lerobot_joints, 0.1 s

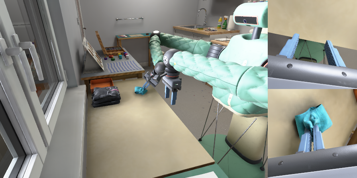R joints 108 58 -116 138 54 -93 28, 621 -300 45, 48 -37 -80, 63 -48 60, 6. L joints 108 43 -96 124 103 -87 80, 603 94 162, 0 0 -100, 0 -100 0, 60. Torso joints 442. Base. Camera 936 738 577, -20 -87 -45, -97 24 -4
{"right_j1.pos": 107.6, "right_j2.pos": 58.3, "right_j3.pos": -116.4, "right_j4.pos": 137.6, "right_j5.pos": 54.2, "right_j6.pos": -93.1, "right_j7.pos": 28.5, "right_grip.pos": 6, "left_j1.pos": 107.8, "left_j2.pos": 42.6, "left_j3.pos": -96.4, "left_j4.pos": 124.0, "left_j5.pos": 103.4, "left_j6.pos": -87.3, "left_j7.pos": 80.2, "left_grip.pos": 54, "t1.pos": 442.2, "forward.pos": 0.0, "left.pos": 0.0, "turn_left.pos": 0.0}

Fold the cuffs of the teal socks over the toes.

{"right_j1.pos": 107.2, "right_j2.pos": 58.0, "right_j3.pos": -116.4, "right_j4.pos": 138.1, "right_j5.pos": 54.0, "right_j6.pos": -93.5, "right_j7.pos": 29.3, "right_grip.pos": 7, "left_j1.pos": 107.8, "left_j2.pos": 42.6, "left_j3.pos": -96.4, "left_j4.pos": 124.0, "left_j5.pos": 103.4, "left_j6.pos": -87.3, "left_j7.pos": 80.2, "left_grip.pos": 54, "t1.pos": 442.2, "forward.pos": 0.0, "left.pos": -0.1, "turn_left.pos": 0.0}
